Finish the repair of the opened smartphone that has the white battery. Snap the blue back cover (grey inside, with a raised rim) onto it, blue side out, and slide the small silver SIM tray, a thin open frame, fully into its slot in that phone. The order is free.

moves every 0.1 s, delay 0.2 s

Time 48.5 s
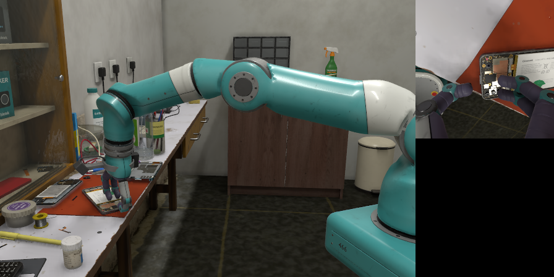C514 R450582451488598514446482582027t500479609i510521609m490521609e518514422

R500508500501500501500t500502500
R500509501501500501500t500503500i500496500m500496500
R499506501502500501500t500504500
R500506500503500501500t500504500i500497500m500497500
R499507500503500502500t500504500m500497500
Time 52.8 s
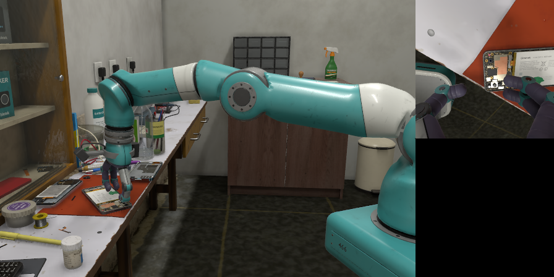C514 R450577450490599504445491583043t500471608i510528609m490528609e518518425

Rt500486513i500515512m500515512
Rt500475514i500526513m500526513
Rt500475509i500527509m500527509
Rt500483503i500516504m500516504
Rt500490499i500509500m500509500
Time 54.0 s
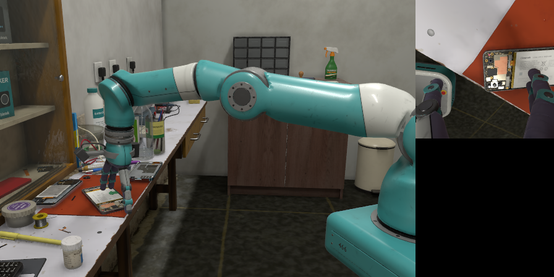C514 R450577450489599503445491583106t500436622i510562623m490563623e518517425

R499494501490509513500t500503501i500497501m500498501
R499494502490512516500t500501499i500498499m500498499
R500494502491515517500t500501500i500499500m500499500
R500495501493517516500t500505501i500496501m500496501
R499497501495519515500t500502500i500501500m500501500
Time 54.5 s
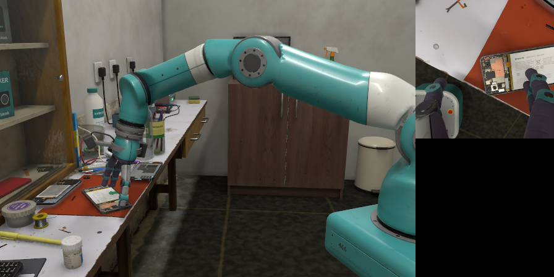C514 R449574450470595492458495590103t500441623i510558624m490559624e524502429

R499498501496520514500t500503501i500497501m500498501
R499498501498520512500t500500499i500499499m500499499
R499499500500519510500t500502499i500497499m500498499
R498500500502517508500t500502499i500498499m500498499
R498500500503516507500t500503499i500496499m500497499
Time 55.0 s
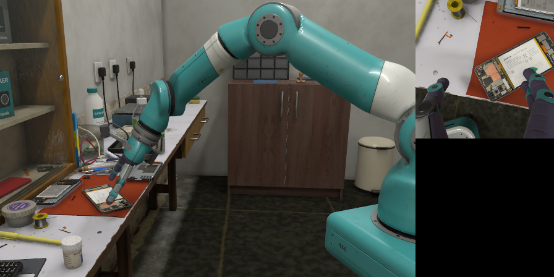C514 R449572451447584496488496599097t500444623i510556624m490557624e530490427

R499501500503514505500t500501500i500499500m500501500
R499501500503514505500t500503501i500497501m500497501
R498502499504513505500t500501500i500498500m500497500
R498502499505513504500t500501500m500498500
R499502499505514503500t500505501i500495501m500496501
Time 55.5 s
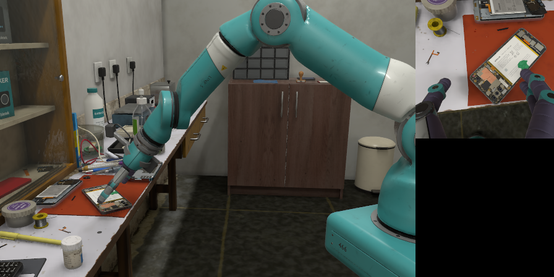C514 R448572451438576518520493598091t500447623i510552623m490554623e530487422

R499503500506515503500t500503500i500497500m500496500
R498504500507516503500
R497505500508518503500t500501499i500497499m500498499
R497506499509521503500t500502499m500497499
R497507499510522503500i500497500m500496500
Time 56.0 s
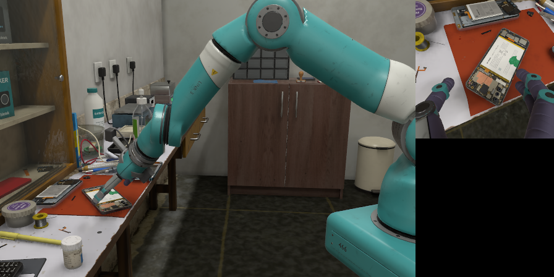C514 R447573452440570539542486590081t500452623i510547624m490548624e527489416

R498507499510521503500t500503500m500497500
R498507500508519503500i500497500m500498500
R499505500506514502500i500499500
R499503500504509501500t500502500i500497500m500497500
R499501500502505501500t500507500i500494500m500494500
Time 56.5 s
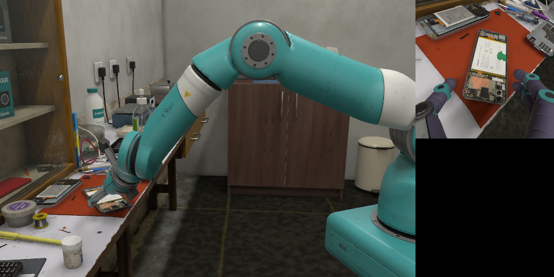C514 R446577452458558570573477564074t500455622i510543623m490544623e519500407

Rt500501500i500498500m500498500
R500500500500500500500i500502500m500502500
Rm500503500
hold
R500502500
R501504501
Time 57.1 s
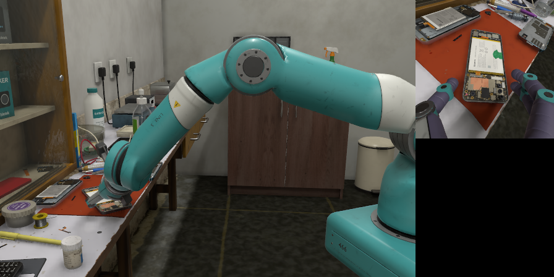C514 R446577452463555575579476556069t500457622i510541623m490541623e517504406

R502506501
R503508502
R506507504500498500500
R509504507500496500500
R513501509500493500500
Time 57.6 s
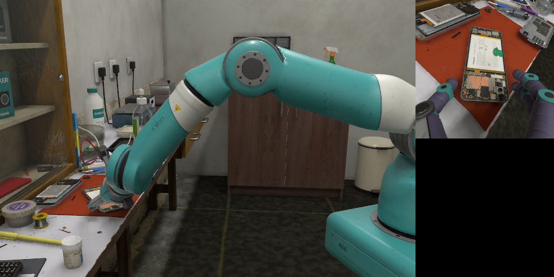C514 R447580453463555575579476556071t500457622i510542623m490542623e517505406

R515501511500491499500
R516501513500489499500
R516501514500489499500t500503500
R516501515500489500500t500504500
R515501516500488500500t500505500
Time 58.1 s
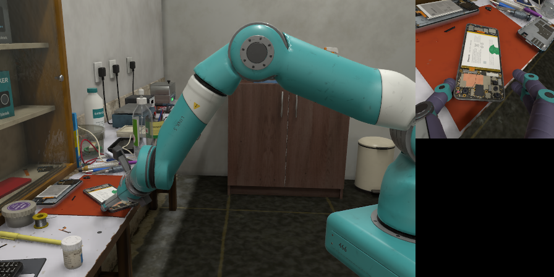C514 R452580456455555571572476565074t500454622i510542623m490542623e520499411

R513501516500488499500
R512501517500488499500t500504500
R511501518500489500500
R511501519500489500500t500504501
R510500519500489499500
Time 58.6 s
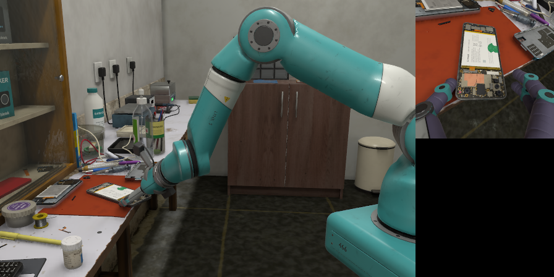C514 R459581464442555560557476578072t500456622i510542623m490542623e526493421

R509500518500489499500
R506500515501491500500
R504499511501493500500
R502496505t500503500
R500492500
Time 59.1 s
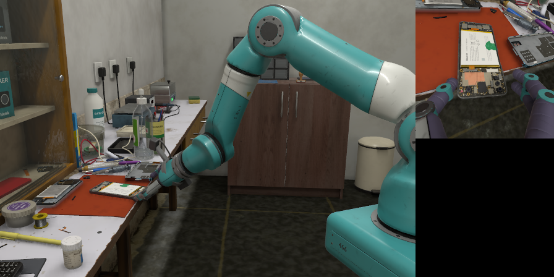C514 R464581473431555546540476589071t500457622i510542623m490542623e531492431

R499490498
R499491498t500499500
Rt500497500
hold
hold
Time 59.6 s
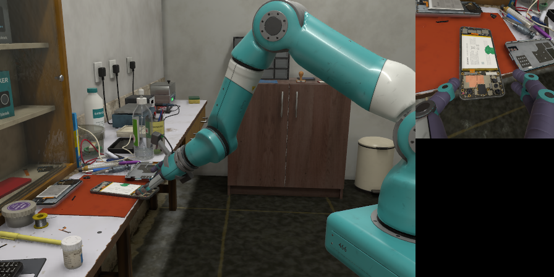C514 R464577473429555544537476590068t500459622i510542623m490542623e533489431

R497498501500500499500
R494496503500500498500t500501500i500499500m500499500
R490494505500501496500
R487492507500501494500
R484492508499501493500t500505500i500497500m500497500
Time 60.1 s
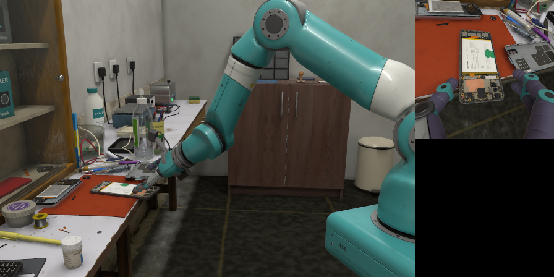C514 R462576474430556544537475590070t500457622i510542623m490542623e533489431

R483492508498500494500t500501500i500498500m500498500
R484494507497499495500t500503500i500497500m500497500
R485495507496498496500t500499500i500499500m500499500
R486497507495498497500t500502500i500497500m500497500
R487498506495498499500t500500499i500499500m500499500
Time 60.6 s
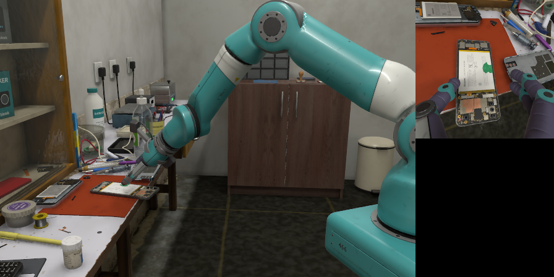C514 R454572478437565542534474590065t500460623i510539623m490539623e532490430

R491499504496498500500t500502500i500497500m500497500
R495500502t500499500i500501500m500501500
hold
Rt500499500
hold
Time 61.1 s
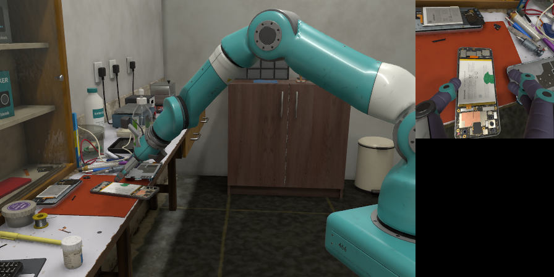C514 R450572480437569537531479593062t500461622i510538623m490538623e531493433

hold
R499500500500500500500
R498501501499500500500
R496502502498499500500
R494502503498499499500t500501500i500499500m500499500
R493503504497498499500
R492503505496497500500
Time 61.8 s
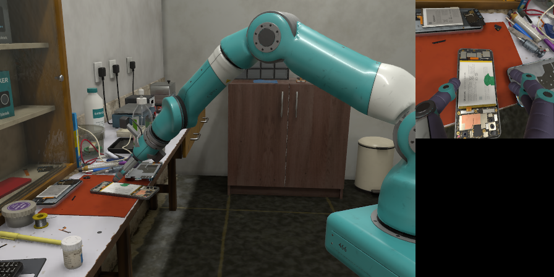C514 R449572480437569536531480593064t500460622i510539623m490539623e531494433

R491503506495496501500
R490503506495495502500t500499500
R489504505495494503500t500503500i500497500m500497500
R489504506494494505500t500501500i500499500m500499500
R488505507494492507500t500503500i500497500m500497500
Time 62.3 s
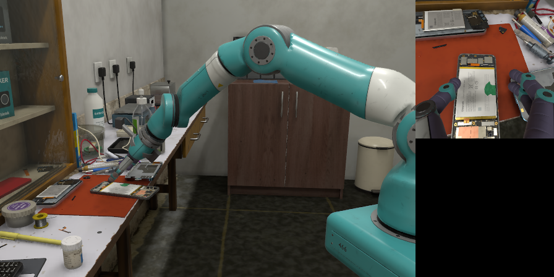C514 R445574482435571527525487596063t500461622i510538623m490538623e529500437

R487505508494491508500t500501500i500499500m500499500
R488505507495491509500i500501500m500500499
R490504506496492509500i500501500m500501500
R493503505498495508500
R495502503499497505500
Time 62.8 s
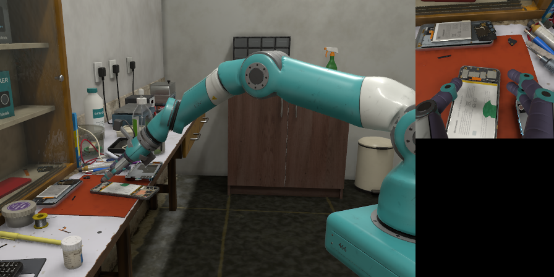C514 R438576485425565510513499599058t500463622i510536623m490536623e529513443

R498500501499498503500
hold
hold
hold
R500502500
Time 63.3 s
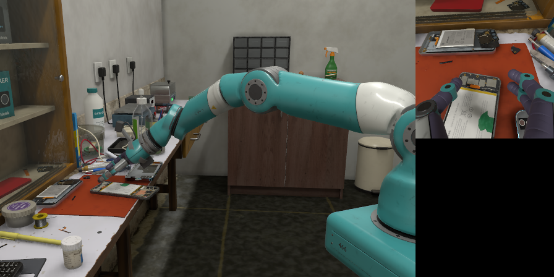C514 R436577487419559504507502600059t500463622i510537623m490537623e530519446

R500505500
R499508499
R499509497
R498507494500499499500
R497504491500497499500
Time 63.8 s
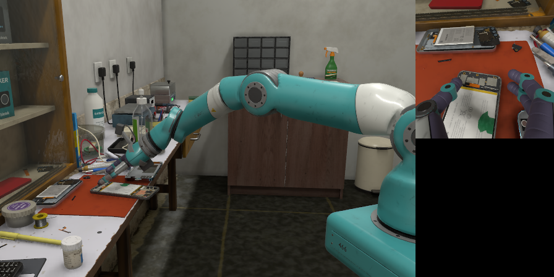C514 R436579486419559504507503600059t500463622i510537623m490537623e529521446

R496502487500494500500
R495501484500492500500m500499500
R494501482500491500500
R494501481500490500500m500494500
R496500480500490500500m500493500
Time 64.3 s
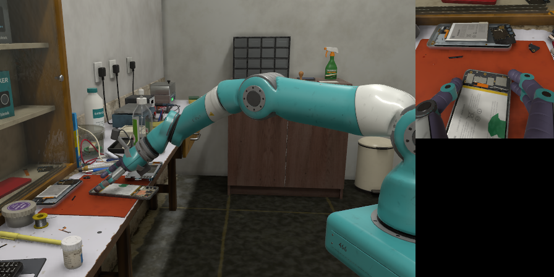C514 R435581481420560498499502600061t500463622i510537623m490541623e528522445

R497500480499490500500m500492500
R498500480499490500500m500492500
R499501481499489500500m500492500
R501500481500489500500
R502501481500490500500m500492501
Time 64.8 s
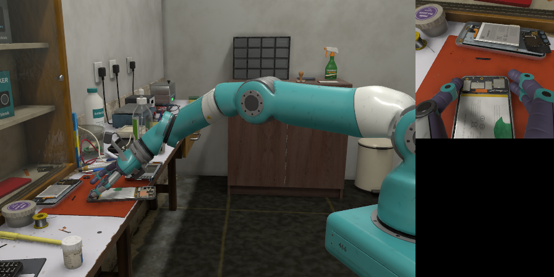C514 R433581470422560483480502598060t500463622i510537623m490539623e527524444

R503500480500490500500
R503500481499490500500
R504500481499490500500m500493500
R505501483499491500500
R505499487500493500500
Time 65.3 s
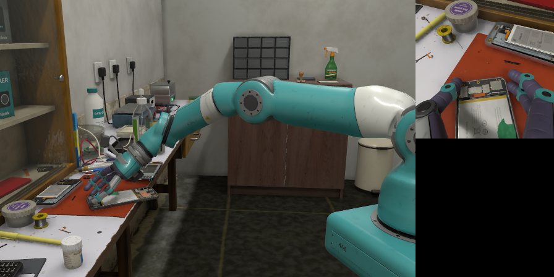C514 R434581460426560469463502593059t500463622i510537623m490536624e526524443

R503498492500495500500
R502494497
R503491502501499500500t500499500m500497499
R511491507504500501500
R521493510506501502500t500498500i500501500m500505500
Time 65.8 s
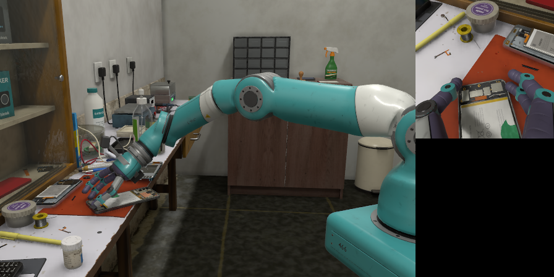C514 R436579456429559462454502589057t500463622i510537623m490533623e526522442

R530495511508502503500m500506500
R535498512510502504500t500498500i500502500m500506500
R538499512511502503500
R538500512511502503500t500498500i500502500m500503500
R537500512511501503500t500499500
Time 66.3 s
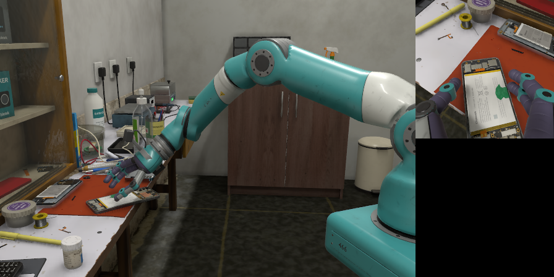C514 R449577461425560472457487589062t500461622i510538623m490537623e532505444

R534501512510501503500t500499500i500502500
R527500509508501502500
R518500505506501502500i500501500
R509500502
R502500501501500500500
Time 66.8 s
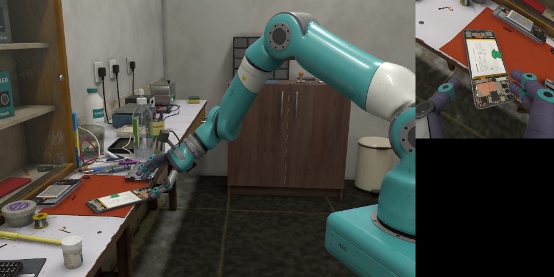C514 R465576467421559484461471587065t500459622i510540623m490539623e541494445

hold
hold
R500502501
R500503504
R500505507
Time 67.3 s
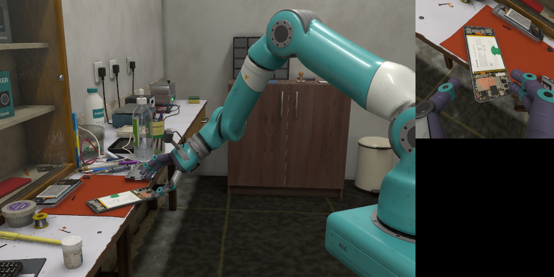C514 R467577468421559486461468587065t500459622i510540623m490539623e542492446

R500506509
R499507510
R498507511
R496504512500501500500
R495502513500503500500
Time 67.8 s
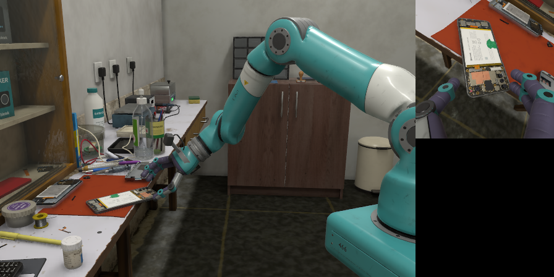C514 R466579472421559486461469587066t500459622i510540623m490539623e541496448

R495500516500505500500
R494500518500507500500
R493500519500509500500
R491500518500509500500t500502500
R490500517500509500500
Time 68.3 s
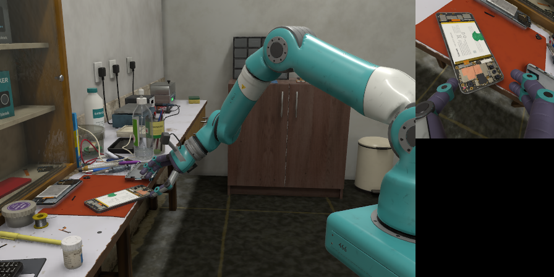C514 R464580479420559490466469589067t500457622i510540623m490539623e541500450

R489500517500509500500t500503500
R489500516501509500500
R488500515501509500500
R489500512500508500500
R488500510500507500500t500507500
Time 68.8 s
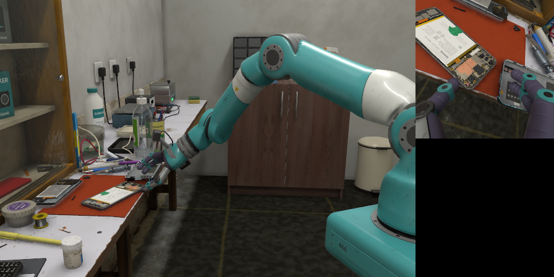C514 R459580489420560504482469593068t500456622i510540623m490539623e539503450

R493497506t500510501
R496494503t500513501
R500492501t500509501
R501491500501501501500
Rt500500501
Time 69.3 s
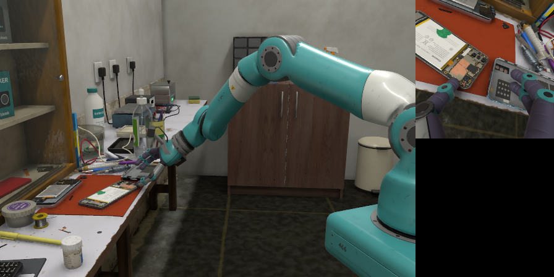C514 R456579492421560509488470595066t500459622i510540623m490539623e538504450

Rt500496500
Rt500495500
hold
R500499500t500499499i500499500
R501496501502498500500
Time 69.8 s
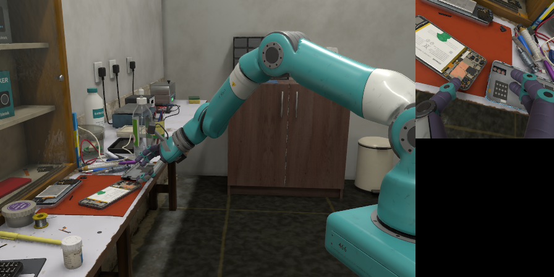C514 R456576492420559510489469594065t500460623i510540623m490539623e538502449

R502492503505496500500m500499500
R503486507510494500500t500504500i500497500m500496500
R504482510515491499500t500503500i500497500
R505480512519487499500i500498500m500498500
R505481514521485498500t500506500i500494500m500495500
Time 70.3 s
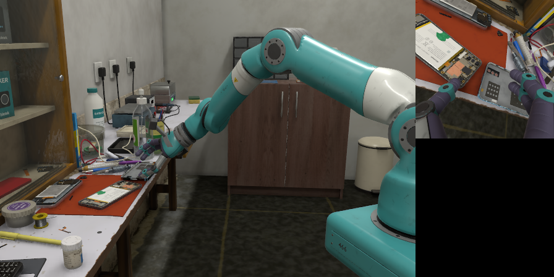C514 R457572494419558511483459590062t500462622i510538623m490538623e540500449

R506487515522484498500t500504500i500495500
R506495515522484497500t500505500i500495500m500495500
R506504515521484496500t500504500i500495500m500495500
R506511515520485495500i500497500m500497500
R506520515520484495500t500503500i500497500m500497500
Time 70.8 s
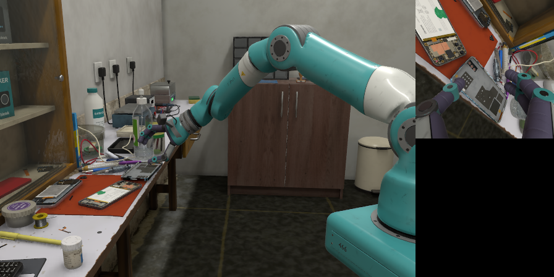C514 R460566501419557511460431561050t500467622i510532623m490532623e543499451

R506526515519484495500
R506529514517486495500t500506499i500495499m500495499
R505527511514489496500t500505500i500495500m500495500
R503521508510492497500i500495500
R502515505506495498500t500502500i500498500
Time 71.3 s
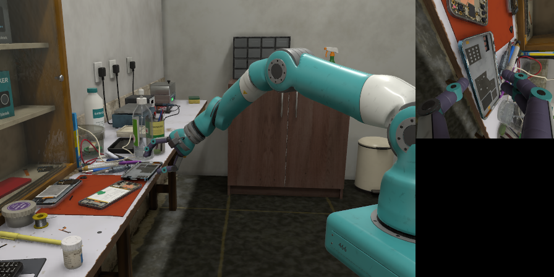C514 R463578508421561509442422522039t500473622i510527623m490527623e543510457

R501508502503498499500t500501500i500498500m500498500
R500503501501499500500t500504500i500497500m500497500
Rt500499500i500501500m500501500
R500499500t500499500i500500501m500500501
Ri500501500m500501500
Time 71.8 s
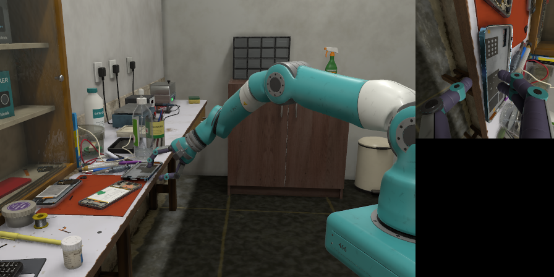C514 R464583510422562508439422512031t500477622i510523623m490523623e543517459

hold
R500501500
R500506500
R500510499501501501500
R501511499501501503500
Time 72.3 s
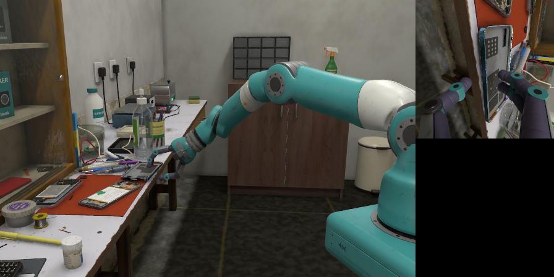C514 R464583510422562508439422512034t500475622i510524623m490524623e543517459

R504510498501500506500
R509507498502500510500
R512504499502501512500t500502500i500498500m500498500
R511501500502501512500t500503500i500497500m500497500
R507500500502500510500t500502500
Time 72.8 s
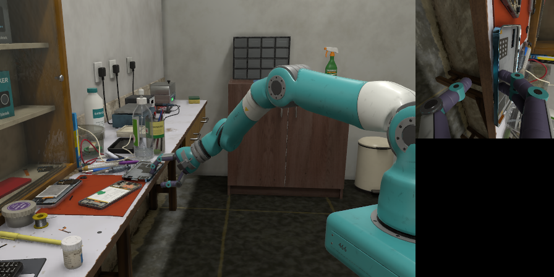C514 R466588510416553510448415510034t500475622i510524623m490524623e544519460

R503499500501500507500t500500501i500499500m500499500
R500498500501500505500t500504499i500497499m500497499
R498497500501500504500t500502500i500497500m500497500
R498497500501500504500t500504500i500496500m500496500
R498497500500500504500t500503501i500496501m500496501
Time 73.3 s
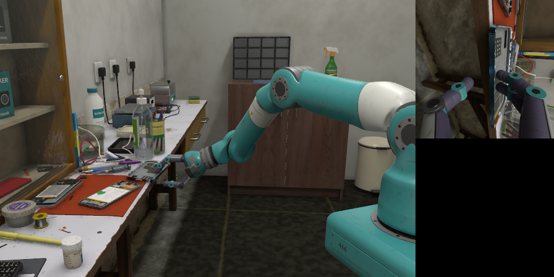C514 R469587510409540512460409509027t500479622i510520623m490520623e547520462

R499497500500500504500t500507500i500492500m500493500
R498497500501500504500t500504500i500495500m500496500
R498497500501500503500t500505500i500495500m500495500
R498498500500500503500t500504500i500495500m500495500
R499498500500500502500t500504500i500495500
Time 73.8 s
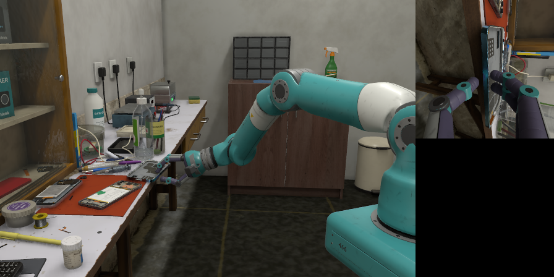C514 R468585510407534512467406508014t500485622i510513623m490514623e547521462

Rt500505500i500495500m500495500
Rt500505500i500495500m500495500
R500500500t500499500i500499500m500495500
Rt500502499i500497499m500499499
Rt500508496i500494497m500496497
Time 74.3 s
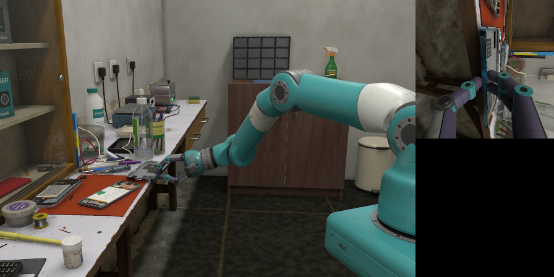C514 R467585510406532513469405508004t500490623i510509624m490508624e547522462

Rt500514494i500491496m500493496
Rt500515493i500489495m500491496
Rt500511495m500491497
Rt500510495
hold
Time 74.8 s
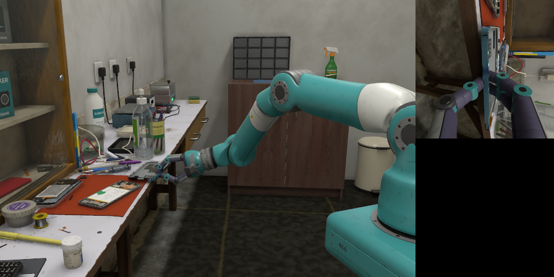C514 R467585510406532513469405508000t500494621i510506623m490506622e547522462

hold
Rt500505498i500495498m500496498
R500501500t500501500i500500501m500500499
Rt500499500i500502500m500502500
R501501500500499501500t500498500i500502500m500502500
R500501501500496501500t500500499i500500499m500501500
R499501502500491501500t500499500i500501500m500501500
R499501502500488500500
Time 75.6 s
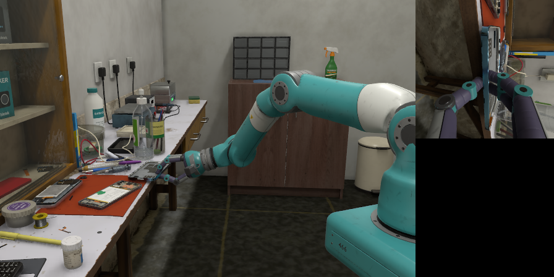C514 R467585510406531512469405508001t500492622i510508623m490507622e547523462

R500500502499488500500
R500500501499491500500t500503501i500496500m500497501
R500499500
Rt500504500i500495500m500496500
Rt500502499i500498499m500499499
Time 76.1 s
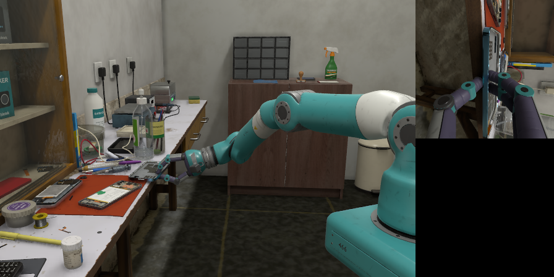C514 R467585510405531495469405503002t500491622i510508623m490508623e550534464

Rt500507496i500495497m500495497
Rt500512493i500491495m500492496
Rt500513493i500490495m500491496
R500499500
hold
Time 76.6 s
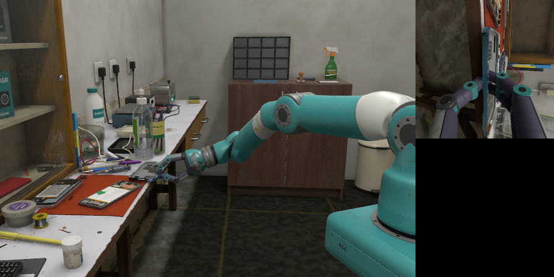C514 R467585510405531494469405503000t500493622i510506623m490506623e550535464

hold
hold
R500498500
R501495500
R502490499502499499500
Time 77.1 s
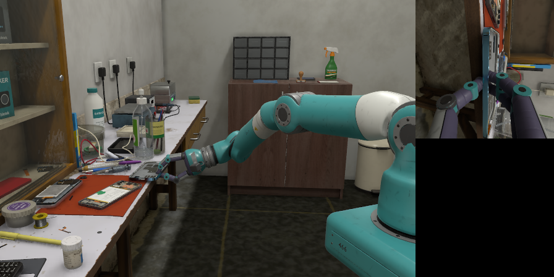C514 R467585510405531495469405503000t500494621i510506623m490505622e550534464

R503485498504497497500
R501479496508495494500
R498474494513492491500
R493471491520488486500
R490470488524486483500
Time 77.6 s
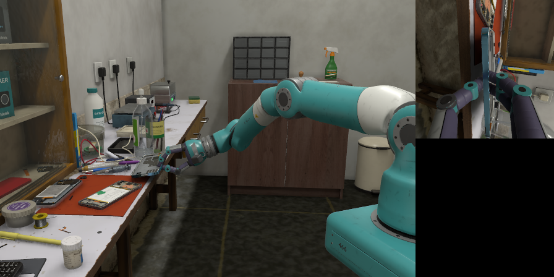C514 R468577509407537493464407493000t500494621i510506622m490505622e550526464

R489471487527485482500
R489473487528485482500
R488475487529486482500
R488477486530486483500
R488480485530485484500
